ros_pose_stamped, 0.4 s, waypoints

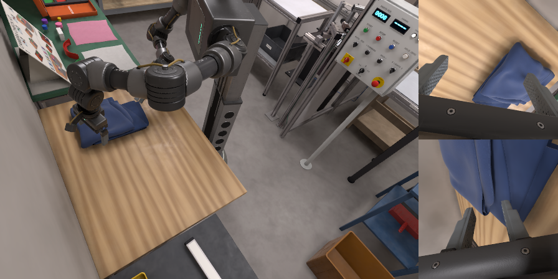R 395 36 102, 62 54 -58, -43 -38 -82, 39. L 582 367 282, 10 -11 -99, 62 -77 14, 110. Base. Camera 441 983 1048, -29 -54 -79, -95 26 18
right_pose: {position: {x: 0.3947, y: 0.0361, z: 0.1022}, orientation: {x: -0.809, y: 0.366, z: -0.191, w: 0.418}}
right_gripper: {position: 0.0388}
left_pose: {position: {x: 0.5819, y: 0.3673, z: 0.2824}, orientation: {x: 0.940, y: 0.334, z: 0.027, w: 0.067}}
left_gripper: {position: 0.1097}
base: {forward: 0.0000, left: 0.0000, turn_left: 0.000}

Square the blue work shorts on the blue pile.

right_pose: {position: {x: 0.3946, y: 0.0362, z: 0.1023}, orientation: {x: -0.808, y: 0.366, z: -0.192, w: 0.419}}
left_pose: {position: {x: 0.5824, y: 0.3669, z: 0.2825}, orientation: {x: 0.940, y: 0.333, z: 0.027, w: 0.067}}
left_gripper: {position: 0.1100}
base: {forward: 0.0002, left: 0.0000, turn_left: 0.166}
